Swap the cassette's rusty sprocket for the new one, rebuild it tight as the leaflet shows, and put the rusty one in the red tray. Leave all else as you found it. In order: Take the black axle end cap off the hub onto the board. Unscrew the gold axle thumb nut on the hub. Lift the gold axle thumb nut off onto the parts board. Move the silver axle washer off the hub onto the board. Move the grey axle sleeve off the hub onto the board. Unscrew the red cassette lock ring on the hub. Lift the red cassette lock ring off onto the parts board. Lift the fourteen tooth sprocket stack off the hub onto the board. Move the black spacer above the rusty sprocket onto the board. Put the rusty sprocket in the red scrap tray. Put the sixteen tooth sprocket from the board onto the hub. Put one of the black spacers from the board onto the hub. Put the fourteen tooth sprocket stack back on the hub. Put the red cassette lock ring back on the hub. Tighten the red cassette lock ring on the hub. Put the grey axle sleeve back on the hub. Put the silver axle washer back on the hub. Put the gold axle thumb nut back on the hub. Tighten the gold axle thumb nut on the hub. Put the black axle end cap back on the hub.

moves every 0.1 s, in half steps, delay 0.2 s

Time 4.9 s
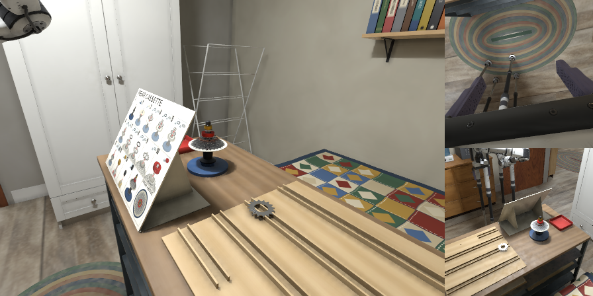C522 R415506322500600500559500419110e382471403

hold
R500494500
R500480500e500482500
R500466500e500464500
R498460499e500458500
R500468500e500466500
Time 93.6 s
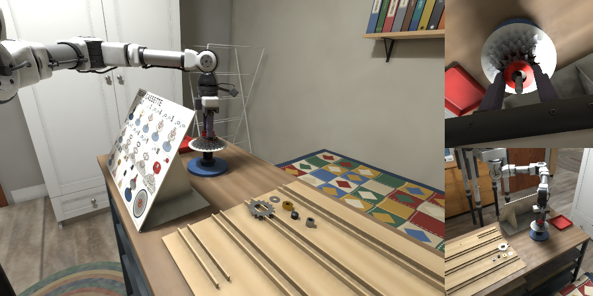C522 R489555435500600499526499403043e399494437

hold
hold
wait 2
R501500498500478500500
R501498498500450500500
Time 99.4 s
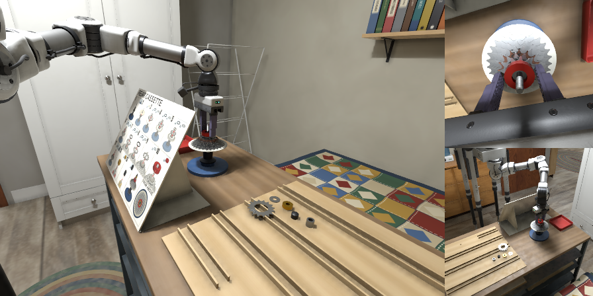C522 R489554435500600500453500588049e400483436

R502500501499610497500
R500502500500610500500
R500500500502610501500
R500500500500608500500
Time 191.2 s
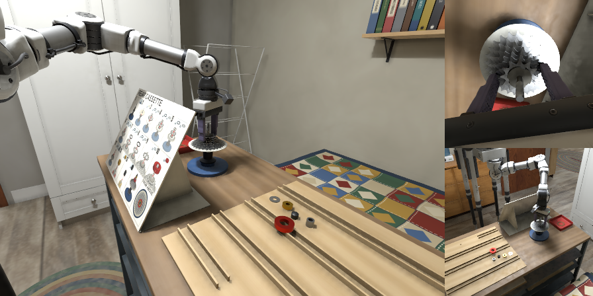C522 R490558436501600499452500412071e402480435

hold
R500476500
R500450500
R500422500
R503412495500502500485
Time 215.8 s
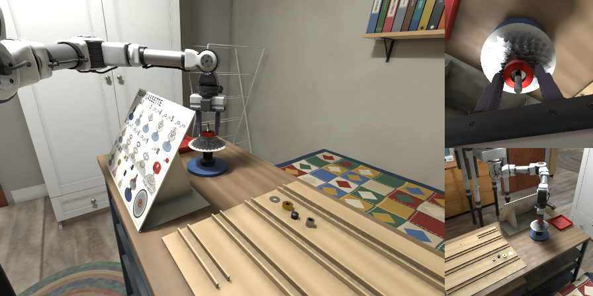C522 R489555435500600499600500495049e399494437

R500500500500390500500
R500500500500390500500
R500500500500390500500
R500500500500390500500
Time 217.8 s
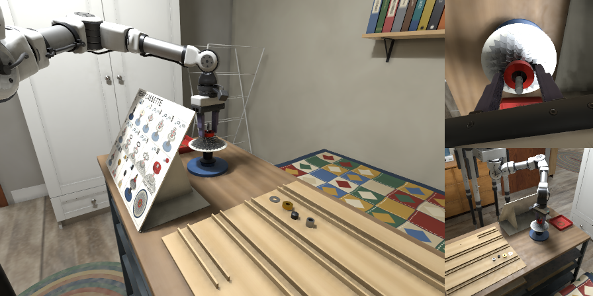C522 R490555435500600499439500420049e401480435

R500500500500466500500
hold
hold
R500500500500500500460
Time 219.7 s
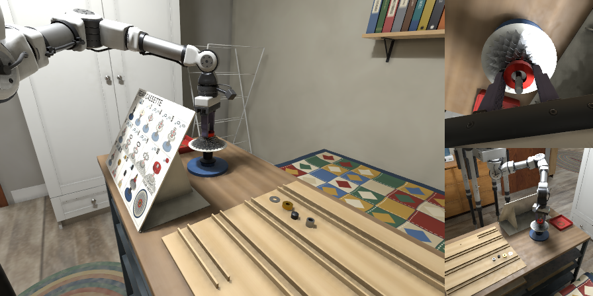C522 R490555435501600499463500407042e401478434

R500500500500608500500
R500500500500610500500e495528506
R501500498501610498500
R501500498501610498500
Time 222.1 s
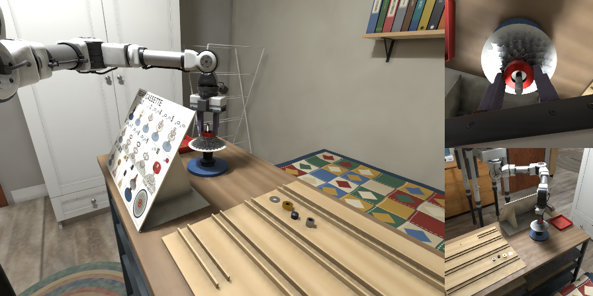C522 R489555435500600499587499452042e399495437

R501500498500588500500
R501500498500564500500
R501500498500534500500
hold
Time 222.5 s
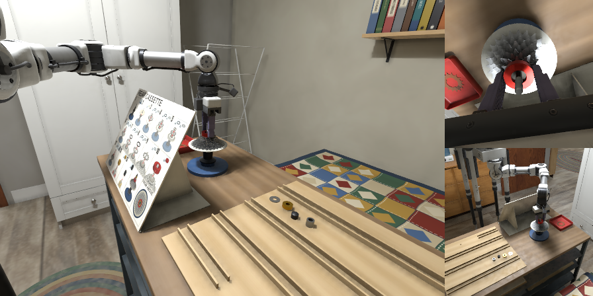C522 R489555435500600499535499406042e399496437

hold
R501500498500500500514
R501500498500500500507
hold
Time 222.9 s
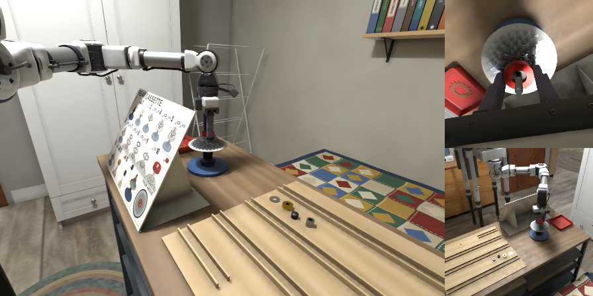C522 R489555435500600499526499403042e399497437

hold
hold
hold
R499500502500496500500
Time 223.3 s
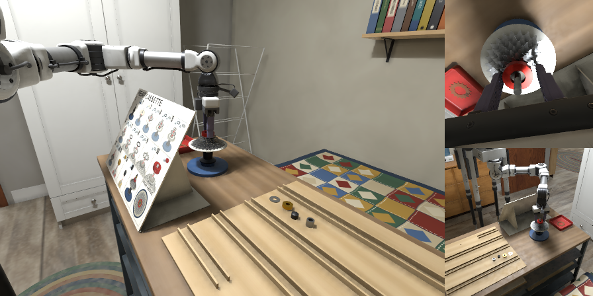C522 R490555435500600499526499403049e399497437

R500500500500480500500
R500500500500460500500
R500500500500436500500
R500500500498416499500
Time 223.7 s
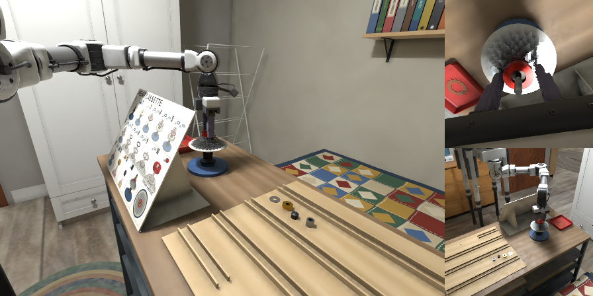C522 R490555435500600499536499407049e399496437

R500498500498408499500
R500498500499408502500
R500500500499408502500e504498500
R500500500500406500500
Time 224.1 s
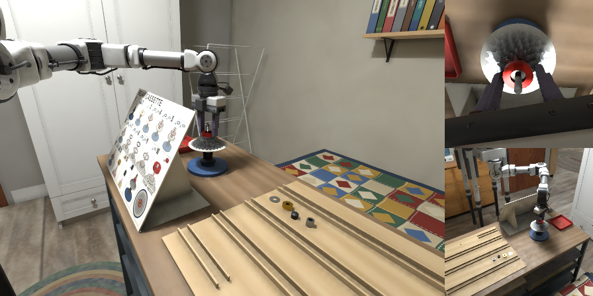C522 R490555435501600499583499444049e399495437

R500500500500406500500
R500500500500408500500
R500500500500408500500
R500498500500410500500
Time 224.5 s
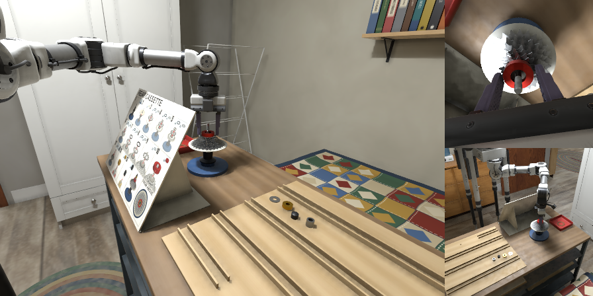C522 R490555435500600499599500511049e399494437

R500498500500426500500
R500500500500446500500
R500500500498472499500
R500500500
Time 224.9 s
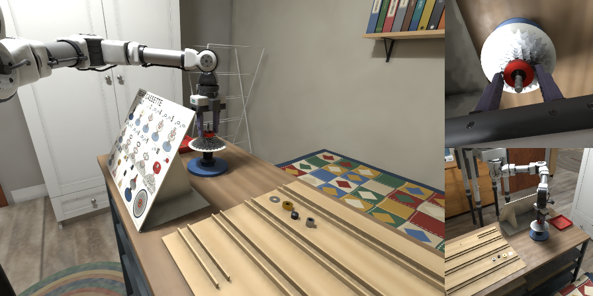C522 R490555435501600499576500565049e399493437

R500500500500498500500
R500500500500500500460
R500500500500500500460
R500500500500500500460
hold
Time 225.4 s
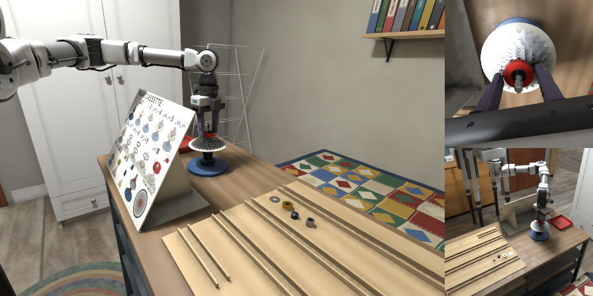C522 R490555435501600499571500571049e399492437

R500500500500500500460
R500500500500500500490
R500500500500500500490
R500500500500500500490
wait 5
R500500500500520500500
R500500500500542500500
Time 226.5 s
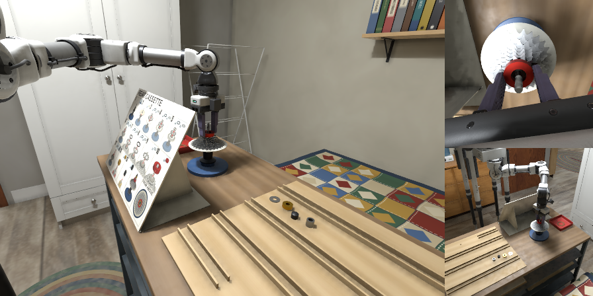C522 R490555435501600499570500571042e399492437

R500500500500566500500
R500500500500582500500
R500500500500590500500
R500500500501592498500e502512501
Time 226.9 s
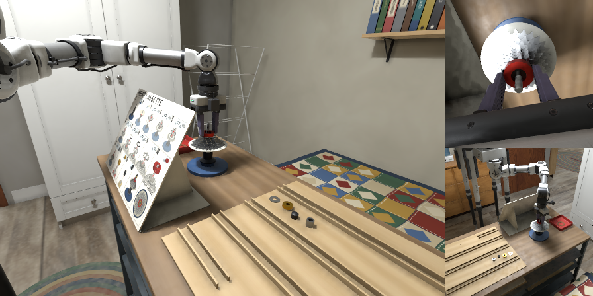C522 R490555435501600499588500548042e399493437

R502500501501594498500
R502500501501590498500
R502500501501574498500
R502500501501554498500
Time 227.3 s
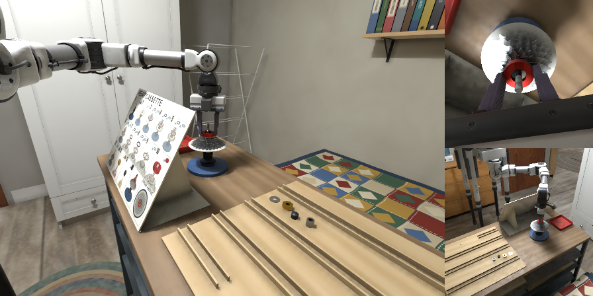C522 R489555435500600498598500482042e399495437

R502500501501540498500
R502500501501532498500
R502500501501528498500
R502500501501528498500
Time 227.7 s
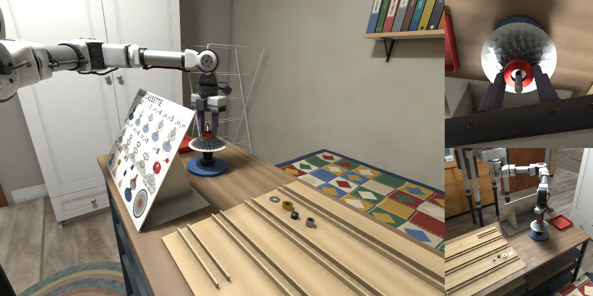C522 R489555435500600499581500442042e399495437

R502500501501528498500
R502500501501526498500
R502500501501516498500
hold
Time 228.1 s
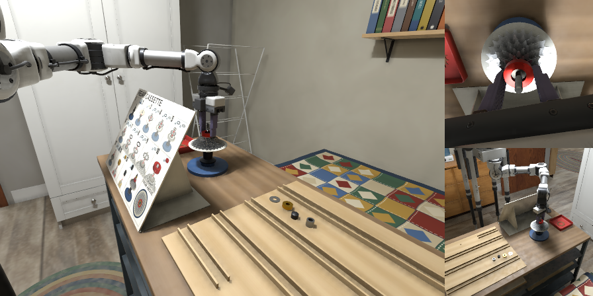C522 R489555435499600499568500427042e399495437

hold
R503500499499508497500
R503500499499512497500
hold
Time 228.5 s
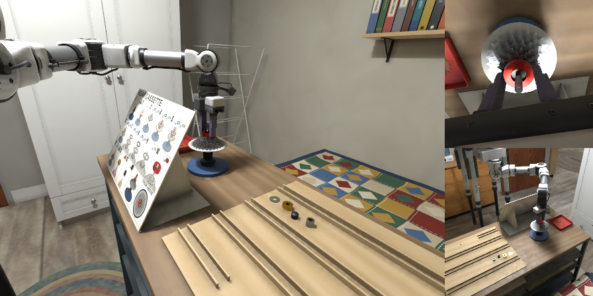C522 R489555435500600499563500422042e399496437

R503500499
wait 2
R503500499500506500515
R503500499500506500510
hold
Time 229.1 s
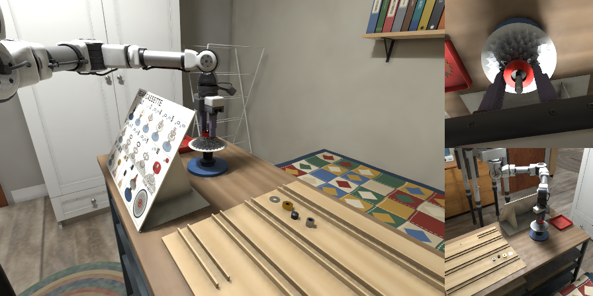C522 R489555435500600499560499420042e399496437

hold
hold
hold
hold
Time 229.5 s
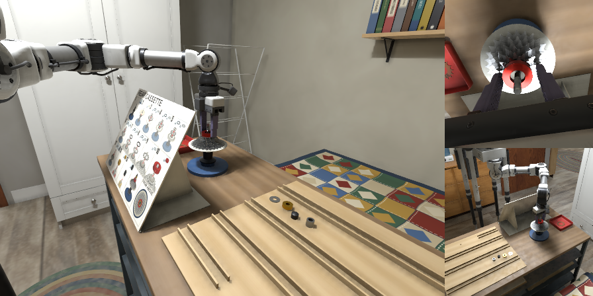C522 R490555435500600499558499419052e400496437

hold
R499476502
R500450500500496500500
R502428496500482500500
R509422491500464500476
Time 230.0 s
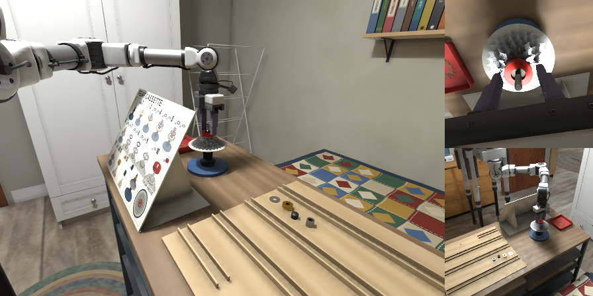C522 R490551435500600499559499419052e399495437

R525440474500440500500
R541470455500420500500
R548492445499412502500
R548502443499410502500
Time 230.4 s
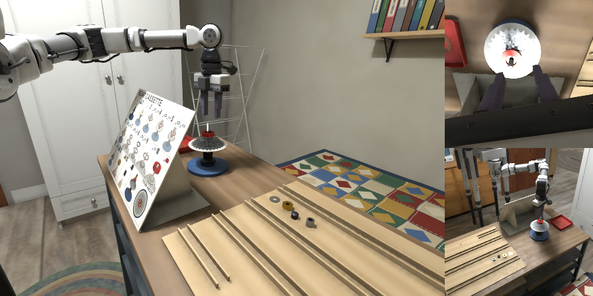C522 R493538431501600499582499443035e402487436

R550508444500410500500
R550512444500410500500
R550512444500410500500
R548512443500410500500
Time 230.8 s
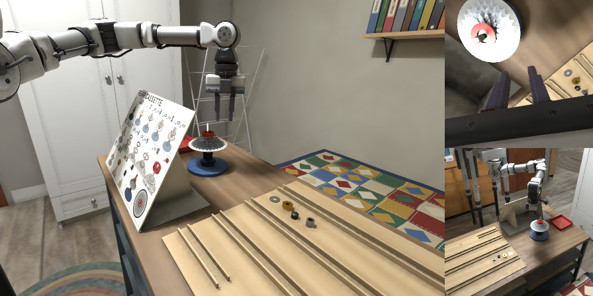C522 R504538419500600499600500507028e414482434

R549514441501410498500
R548514443500408500500
R550512444498408499500
R550514444500410500500
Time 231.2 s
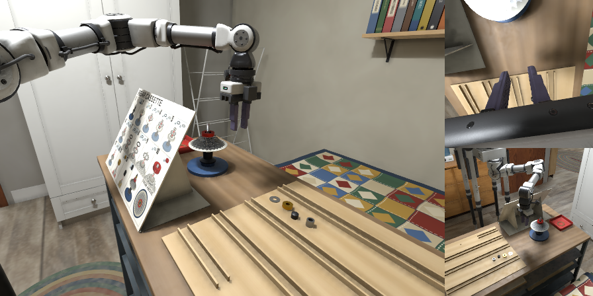C522 R515541406500600499574500568028e426480430

R548514443500410500500
R548514443500410500500
R549512446501410498500
R550512444501410498500
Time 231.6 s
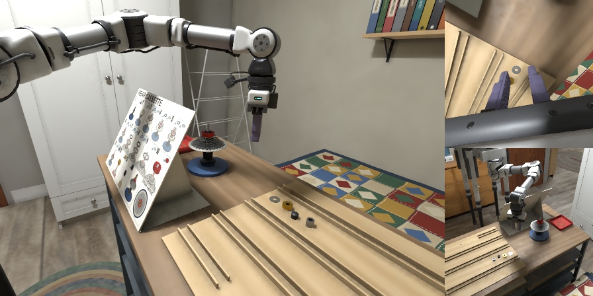C522 R525544394500600499514501599028e439478424

R548514443500408500500
R548514443500408500500
R548514443500410500500
R548516445500410500500
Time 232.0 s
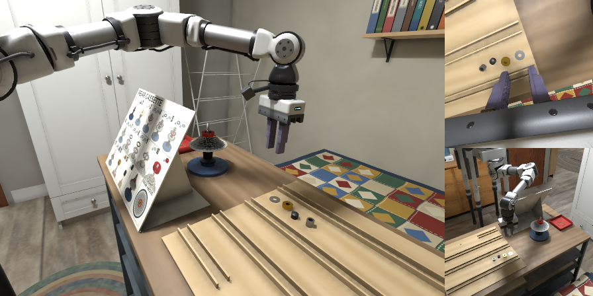C522 R536547382500600499449501586028e451477415

R548522445500410500500
R546530449500410500500
R542540453500410500500
R535550457501410498500
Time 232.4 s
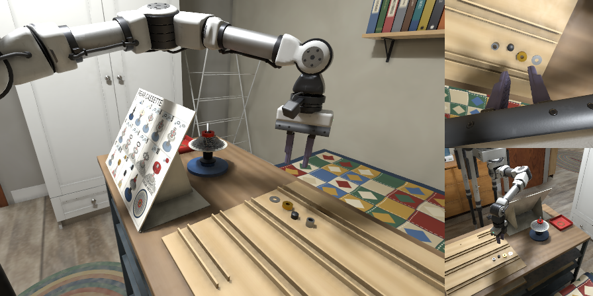C522 R547551370500600499406500535028e463478405

R529560465503410499500
R523566475500410500500
R514568484500414500500
R507566490500424500500
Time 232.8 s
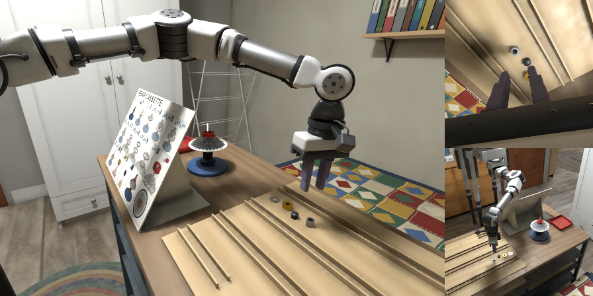C522 R554562361500600499405500469028e472483395

R503556495500454500500
R500540500
R500520500501498498500
hold
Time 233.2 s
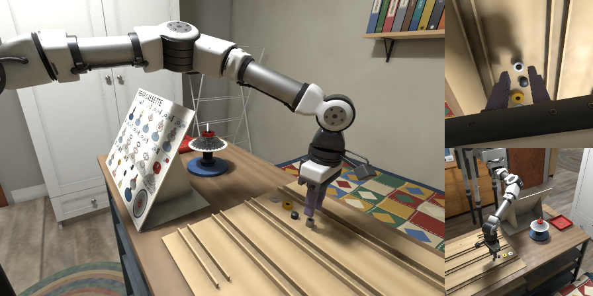C522 R556576360500600499428499431028e475489391

hold
hold
R500512500
R501524498
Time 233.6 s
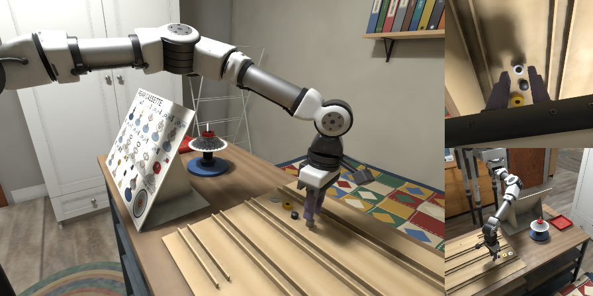C522 R556577360501600499428500431028e475490391

R501526498
R501520498
R500512500
hold
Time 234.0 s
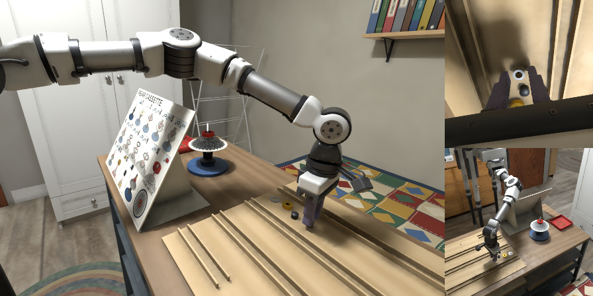C522 R556581359500600499428500431028e476493390

R500500500
R500500500500498500471
hold
hold
hold
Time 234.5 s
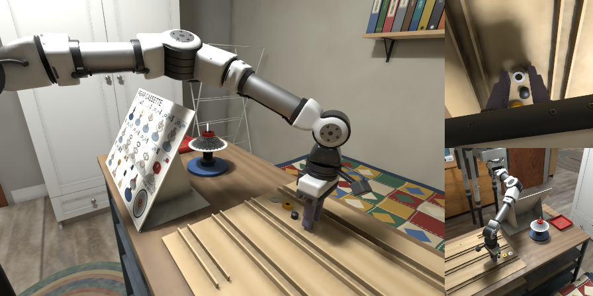C522 R556582359501600499428500430028e476494390

hold
hold
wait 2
R500474500
R500446500
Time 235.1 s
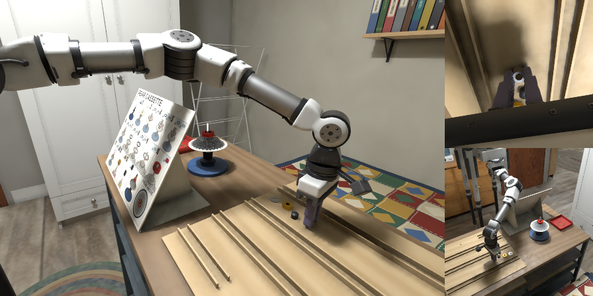C522 R556582359501600499429500430015e476494390

R499420502
R495408506
R484402519
R472408531
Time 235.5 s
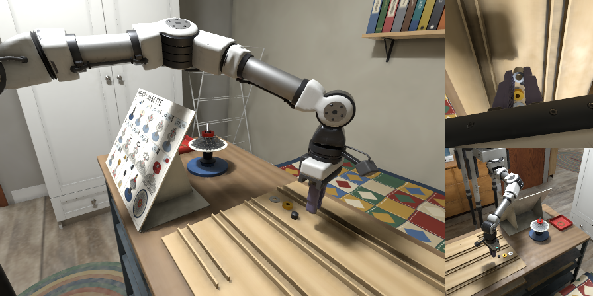C522 R556570360501600499429500430015e475488391

R459422550
R447438562
R439456571
R434470575
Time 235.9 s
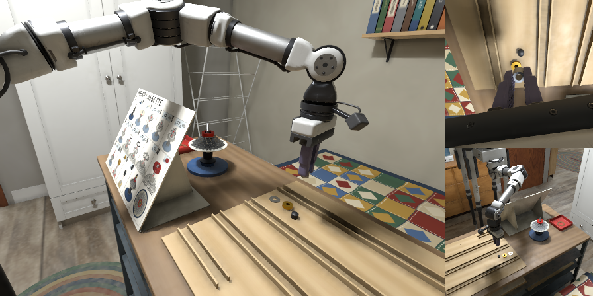C522 R548551368501600500429500430015e467475398

R433478577
R431480578e426492560
R431478578499500502500e423506561
R433480579e420514558
